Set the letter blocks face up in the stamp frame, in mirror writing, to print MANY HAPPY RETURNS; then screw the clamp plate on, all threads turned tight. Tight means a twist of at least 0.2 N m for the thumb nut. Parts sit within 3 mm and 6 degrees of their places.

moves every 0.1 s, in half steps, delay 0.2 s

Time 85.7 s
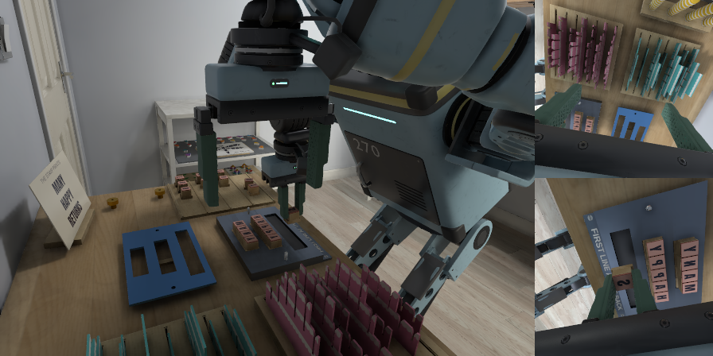C522 R517586406505600503409506459023e487512473 L502541336500600500409500459110e574513334

hold
R500500500499500498500
hold
hold
R500514500
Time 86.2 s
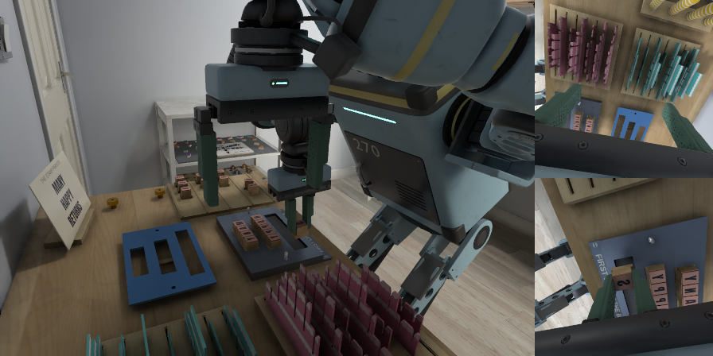C522 R520589399506600502409507459023e490516467 L502541336500600500409500459110e574513334

R500530500503500501500e506508489
R500532500
R500524500
R498516501
R497510499499500503500
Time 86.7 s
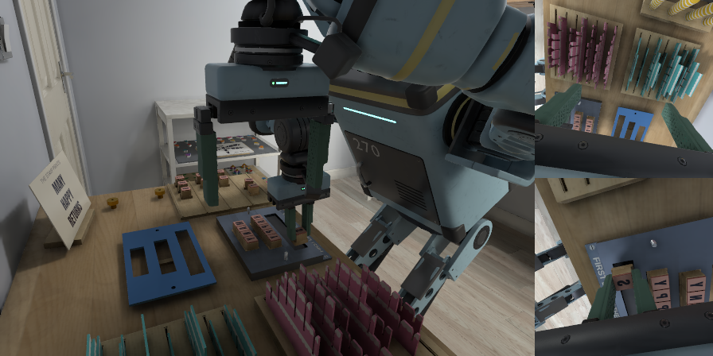C522 R520594398506600504409507459023e490518466 L502541336500600500409500459110e574513334

R499510498497500508500
R501510497495500513510
R502506499495500509508
hold
hold
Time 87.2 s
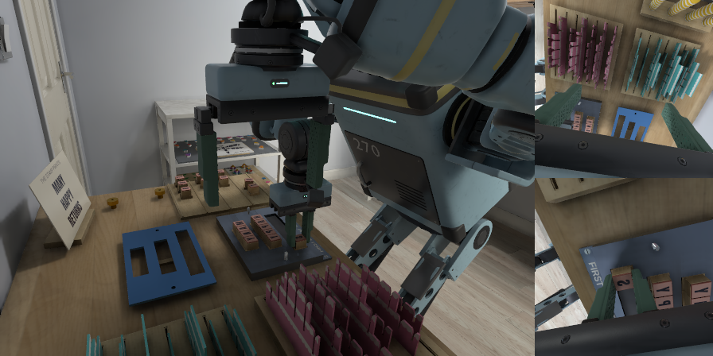C522 R520597398500600501409500459033e491517465 L502541336500600500409500459110e574513334

hold
hold
R496472502
R492448511500500500503
R471454538
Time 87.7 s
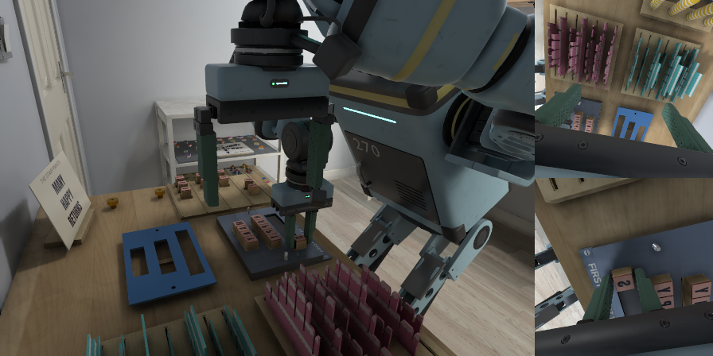C522 R519595398500600500409500459031e491516465 L502541336500600500409500459110e574513334

R450476563
R439492577
R438498580e462486584
R439500582
R441500581
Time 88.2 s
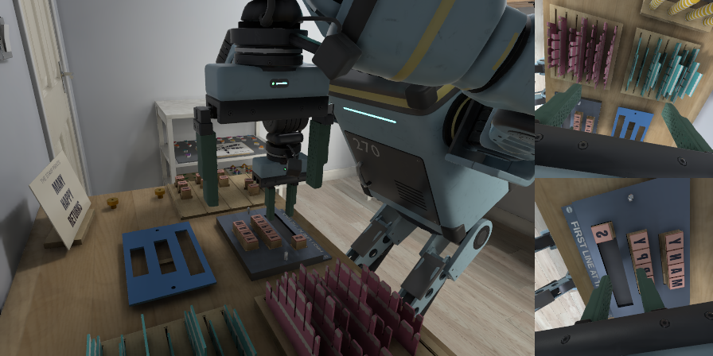C522 R508588412500600500409500459034e484511479 L502541336500600500409500459110e574513334

R438502580
R438502580
R438500580e487500590
R440500579e492500587
R438500580e496506590
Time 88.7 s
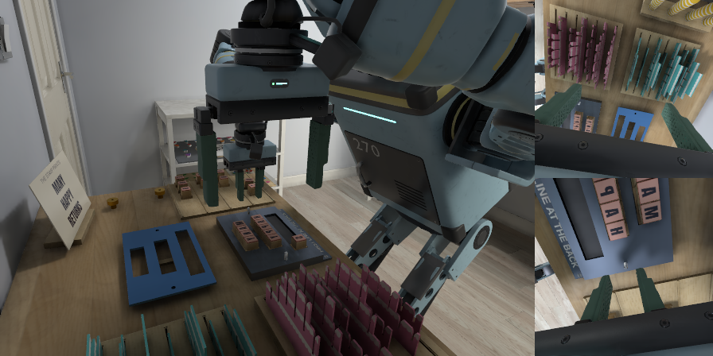C522 R491589434500600500409500459034e476511503 L502541336500600500409500459110e574513334

R438500580e501506588
R439502582
R440500579500500500500
R438502580
R438502580e516514572
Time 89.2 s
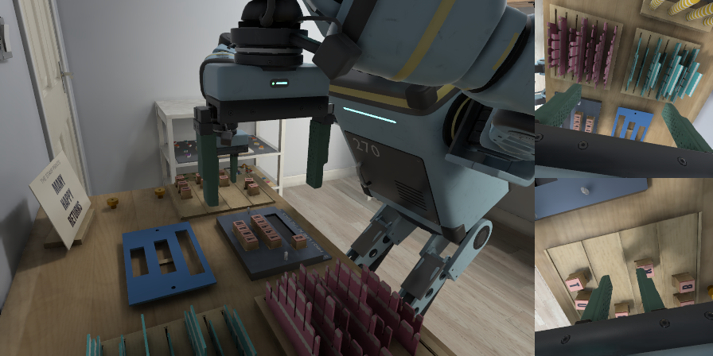C522 R473589458500600500409500459034e475513532 L502541336500600500409500459110e574513334

R438500580e519514568
R441500576e520514561
R454508561
R467512542
R483510521
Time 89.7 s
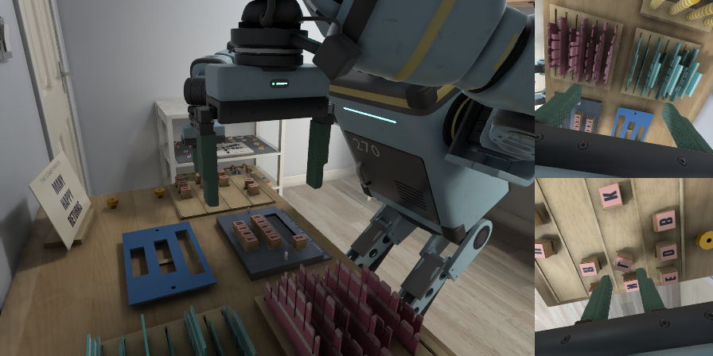C522 R458589477500600500409499459034e479517548 L502541336500600500409500459110e574513334

hold
hold
hold
hold
R498512501
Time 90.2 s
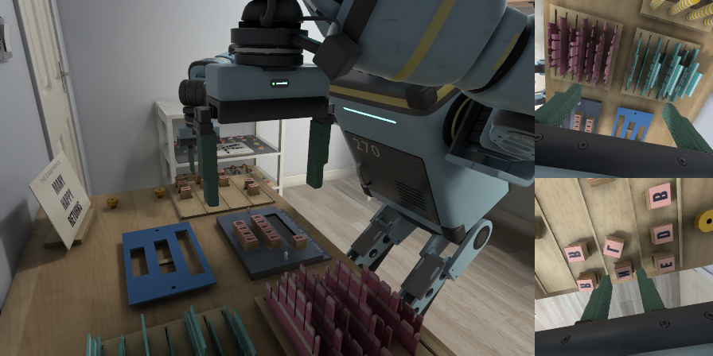C522 R455591481499600500409500459034e480519552 L502541336500600500409500459110e574513334

R499524503499500498500
R499528503
R498524501
R500518500
R500510500
